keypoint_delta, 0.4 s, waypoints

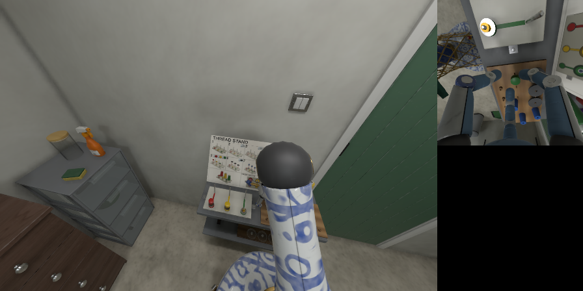R 227 691 378, 0 100 -1, 77 1 64, 36, tips 0 -26 146, 23 13 146, -23 13 147. Base. Camera 785, 0 65 76, 100 0 0

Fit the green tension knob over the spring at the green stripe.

R548526498528500487473500514t500501500i500500500m500500500 B500500500
